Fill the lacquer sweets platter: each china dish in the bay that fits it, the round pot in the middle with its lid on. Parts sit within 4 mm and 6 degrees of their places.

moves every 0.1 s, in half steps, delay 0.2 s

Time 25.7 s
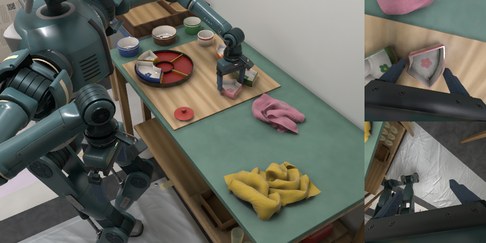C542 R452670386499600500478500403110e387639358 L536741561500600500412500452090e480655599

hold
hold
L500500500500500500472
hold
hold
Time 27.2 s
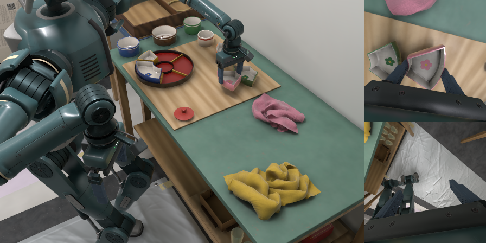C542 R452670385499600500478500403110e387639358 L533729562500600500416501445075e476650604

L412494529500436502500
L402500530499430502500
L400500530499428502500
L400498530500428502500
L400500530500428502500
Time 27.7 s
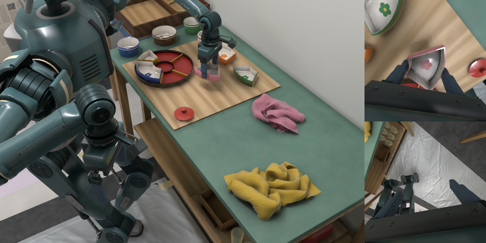C542 R452670386499600500478500403110e387639358 L509727569500600500460500408075e457648617

L400502530500428502500
L403502532500428502500
L412502527500434500500e411484515
L425504522500444500500e424490508
L447504517500462502500e445494503
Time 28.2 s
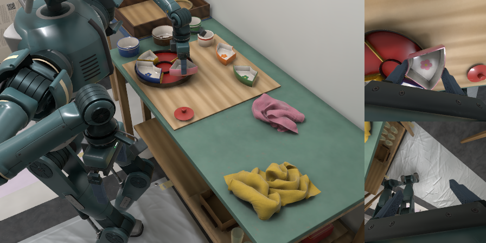C542 R452670386499600500478500403110e387639358 L483727577500600500524500403075e432643624

L467504510500476502500
L484502504
L496500501500496500500
hold
hold
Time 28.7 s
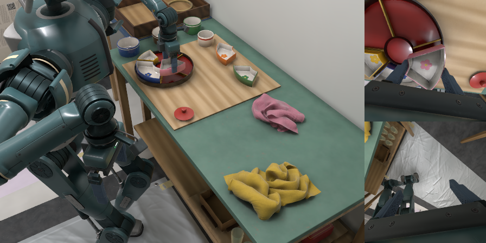C542 R452670386499600500478500403110e387639358 L475728579500600500544500410075e424642624

L502504500500502500500
L506510499
L506520499
L505530497
L501534498
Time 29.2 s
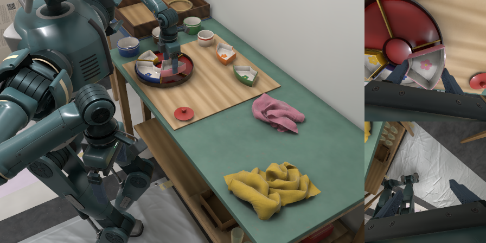C542 R452670386499600500478500403110e387639358 L476731579500600500543500410075e426642624

L500532500
L500524500
L500518500
L500510500
L500504500
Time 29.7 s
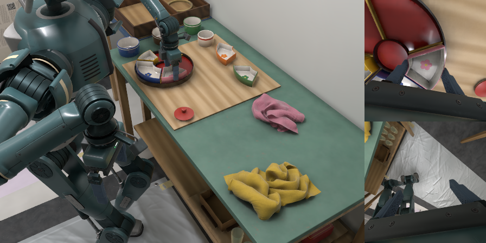C542 R452670386499600500478500403110e387639358 L476738579500600500543500410075e431643624

L500502500
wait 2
L500500500
hold
L500500500500500500500
hold
L500500500500500500511
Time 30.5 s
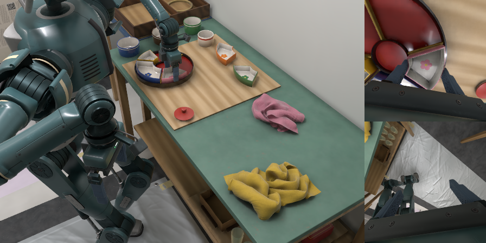C542 R452670386499600500478500403110e387639358 L476739579501600500543500410075e432643624

hold
L500496500
L500482500
L503468503500504500500
L511464510500510500500
L523470519500522500504
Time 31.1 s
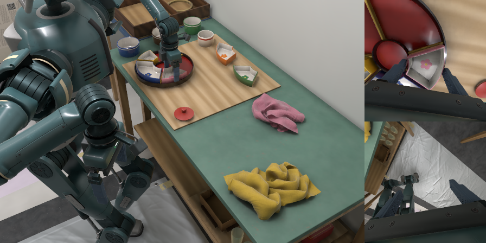C542 R452670386499600500478500403110e387639358 L477735579501600500542500409086e429643624

L541484531500538500500
L558496544500552500500
L570500553500562500500
L573502556500568500500
L576500558500572500500
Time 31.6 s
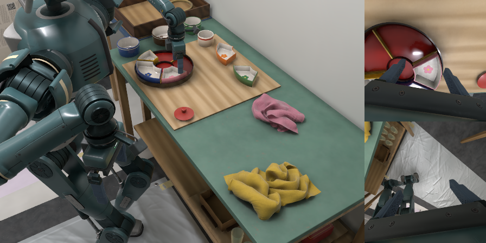C542 R452670386499600500478500403110e387639358 L487731587500600500511500401090e431643624

L576500560500572500500
L576500560500572498500
L578500559501574498500
L578500557501574498500
L578500559500572498500
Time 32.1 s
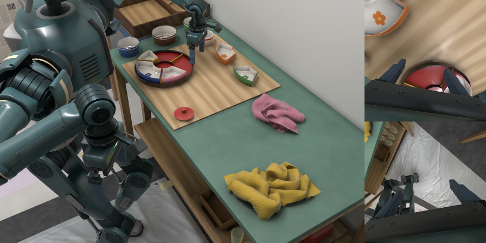C542 R452670386499600500478500403110e387639358 L507731603500600499448499414090e443645621

L576502560500572500500
L573502556502570500500e566510474
L566502552501562498500
L554500543501550498500
L536502528502536500500
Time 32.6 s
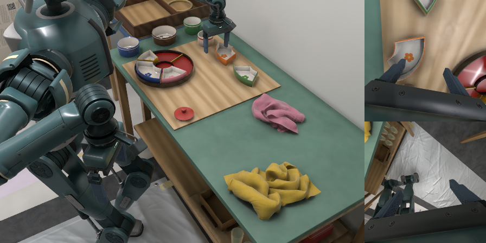C542 R452670386499600500478500403110e387639358 L527731619499600499407499464090e460649615

L521502518502522500500
hold
L502500501
hold
hold
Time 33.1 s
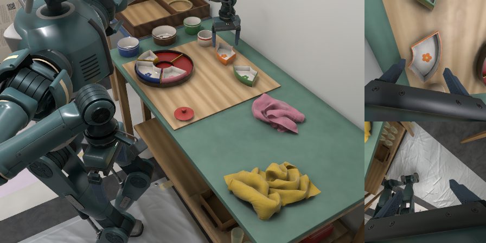C542 R452670386499600500478500403110e387639358 L534732624500600500401500486090e465651612

L500508498
L497518497
L497530497
L500536498
L500536498
L500530500
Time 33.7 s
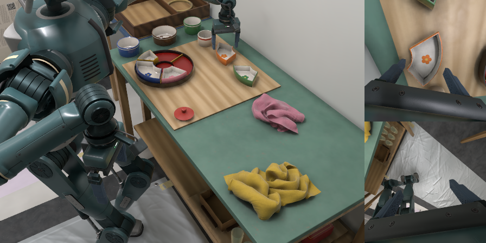C542 R452670386499600500478500403110e387639358 L534736624500600500401500486090e467653610

L498520500
L500510500
hold
hold
L500500500500500500472
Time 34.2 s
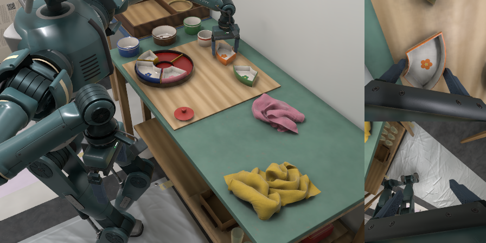C542 R452670386499600500478500403110e387639358 L534742623500600500401500486090e468655609

hold
hold
hold
hold
hold
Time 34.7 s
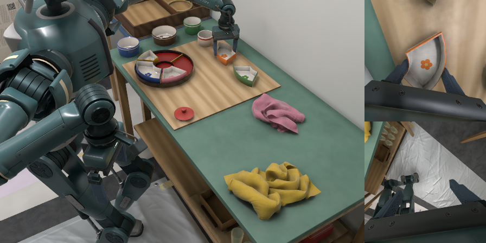C542 R452670386499600500478500403110e387639358 L534742623500600500401500486076e468655609

L500484500
L500464500
L498444499500494500500
L493436496500484500500
L484444492500468500500
L475462490498452500500
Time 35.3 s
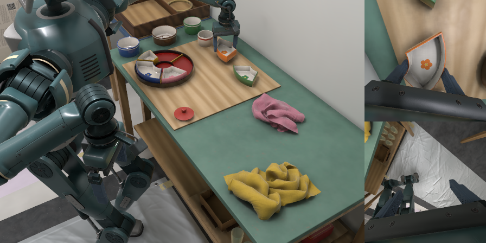C542 R452670386499600500478500403110e387639358 L533732623500600501402500481076e464650612

L468482485498438500500
L463494482500428500500
L460500481500424500500
L460500479500422500500
L460500481500422500500
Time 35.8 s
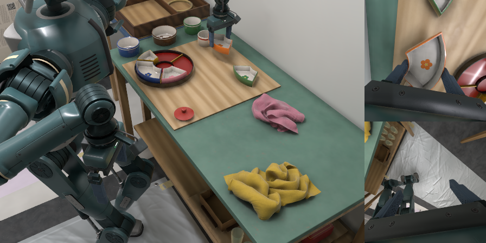C542 R452670386499600500478500403110e387639358 L526727619500600500423500436076e454647618

L460500481498422500500
L460500481499422502500
L460498481500422502500
L460498481500424500500
L460498481500424500500
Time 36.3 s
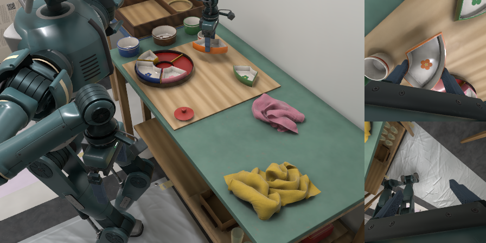C542 R452670386499600500478500403110e387639358 L515727614500600500486500401076e444646621

L460500481500422500500
Re500498500 L460500481500422500500e466498506
L458500481498422500500e466500506
L460498481498424500500e468498504
L460500481500424502500e470494505
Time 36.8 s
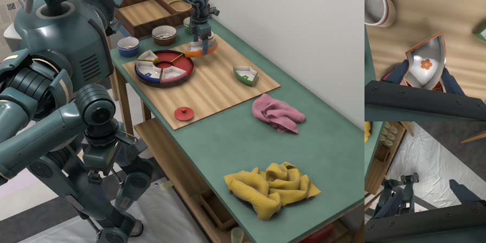C542 R452670386499600500478500403110e387639358 L504727609501600500554500416076e435644623

L460500481500422502500e470496503
L460500481500422500500e470498503
L460502481498424500500
L465504482498432500500
L470506485500440502500
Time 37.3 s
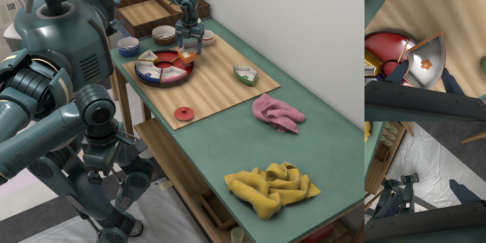C542 R452670386499600500478500403110e387639358 L493727604501600500596499472076e427643624

L479504489500458502500
L486502495500474500500
L493502498500488500500
hold
hold
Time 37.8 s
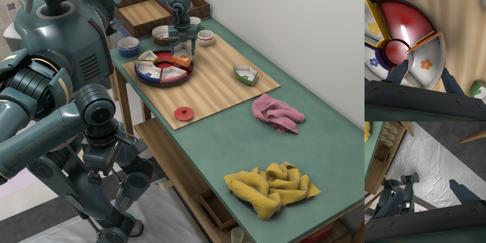C542 R452670386499600500478500403110e387639358 L487728601500600500599500513076e423642624

hold
L502504500
L501510498
L501520498
L501528498
